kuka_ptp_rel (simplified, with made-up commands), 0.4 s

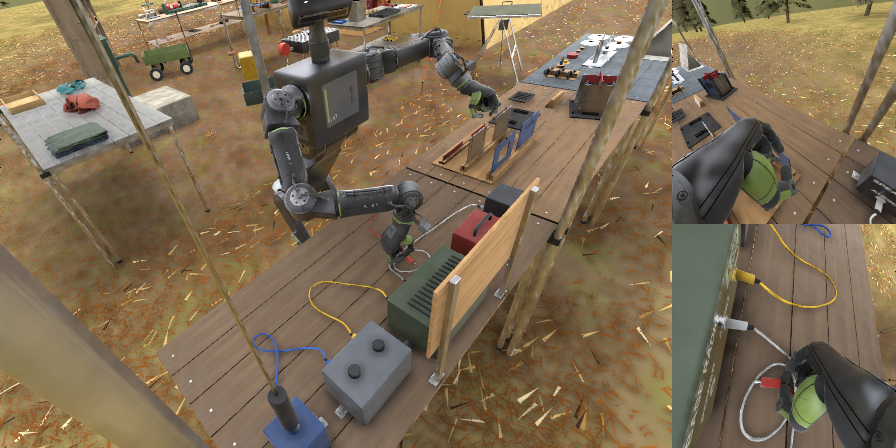R joints 53 30 -64 83 54 -104 164, 498 -187 32, 21 34 -92, -44 -80 -40, 0, tips 15 37 106, 20 52 108, 6 45 63, -10 43 56, -22 42 51. L joints 100 78 -97 132 48 -84 126, 457 336 268, 40 -24 -88, -51 -86 0, 10, tips 17 -29 106, 17 -65 108, 6 -44 74, -10 -40 66, -22 -40 59. Torso joints 442. Base. Camera 924 -806 827, -58 49 -65, 71 69 -11

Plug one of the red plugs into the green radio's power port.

R: PTP_REL {A1 3.07, A2 -2.82, A3 -0.88, A4 -7.41, A5 -2.95, A6 4.49, A7 -7.94}
L: PTP_REL {A1 0.04, A2 0.11, A3 0.02, A4 0.21, A5 -0.01, A6 -0.09, A7 0.05}
L: GRIP(10.5)
